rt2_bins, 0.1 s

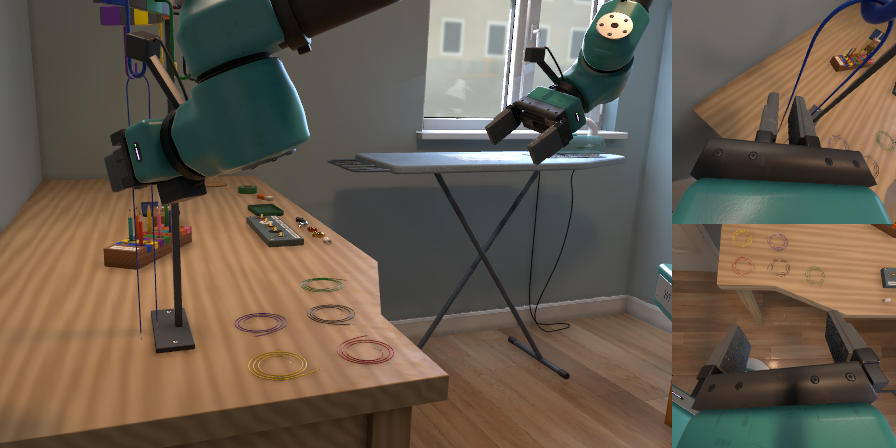R 437 -93 1046, 70 38 -60, 59 -78 20, 94. L 865 348 1031, 86 -38 -34, -41 -91 -1, 16. Camera 528 916 1122, 19 -96 -22, -98 -20 3

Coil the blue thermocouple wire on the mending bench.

0 128 128 128 128 128 128 0 128 128 128 128 128 128 220
